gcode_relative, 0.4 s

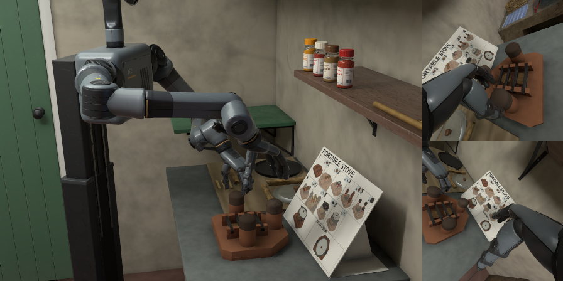R 630 -293 315, 0 0 -100, 58 81 0, 96, tips 17 -13 122, 29 106 123, 6 107 125, -18 107 121. L 480 -10 151, 1 1 -100, -92 38 -1, 62, tips 16 -7 123, 27 -85 125, 6 -86 125, -13 -41 66. Base. Camera 888 -1569 845, -29 91 -31, 96 29 -3

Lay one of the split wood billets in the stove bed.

T2 G91 G1 X-0.2 Y0.3 Z7.0
